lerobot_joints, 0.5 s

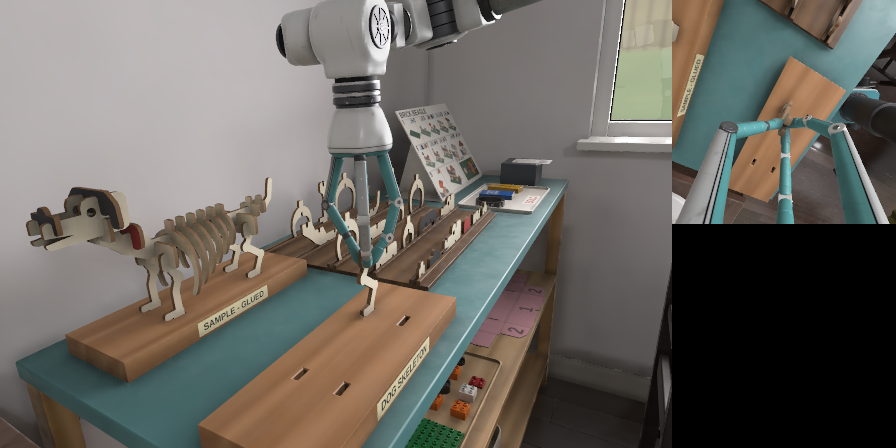R joints 78 42 -91 101 -100 83 90, 467 -120 115, -2 0 -100, -86 50 2, 3, tips 0 -7 199, 7 6 199, -6 6 199. Torso joints 456. Base. Camera 471 459 342, 6 -95 -29, -100 -4 -5
{"j1.pos": 77.6, "j2.pos": 42.3, "j3.pos": -90.7, "j4.pos": 101.0, "j5.pos": -100.4, "j6.pos": 83.4, "j7.pos": 89.6, "grip.pos": 2, "thumb_x.pos": 0.0, "thumb_y.pos": -6.8, "thumb_z.pos": 198.9, "index_x.pos": 6.7, "index_y.pos": 5.9, "index_z.pos": 199.0, "middle_x.pos": -5.9, "middle_y.pos": 6.2, "middle_z.pos": 198.6, "t1.pos": 455.5, "forward.pos": 0.0, "left.pos": 0.0, "turn_left.pos": 0.0}

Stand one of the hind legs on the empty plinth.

{"j1.pos": 77.5, "j2.pos": 42.3, "j3.pos": -90.8, "j4.pos": 101.0, "j5.pos": -100.4, "j6.pos": 83.3, "j7.pos": 89.7, "grip.pos": 1, "thumb_x.pos": 0.0, "thumb_y.pos": -5.2, "thumb_z.pos": 199.8, "index_x.pos": 8.1, "index_y.pos": 5.0, "index_z.pos": 200.0, "middle_x.pos": -8.0, "middle_y.pos": 5.2, "middle_z.pos": 200.2, "t1.pos": 455.5, "forward.pos": 0.0, "left.pos": -0.2, "turn_left.pos": 0.0}
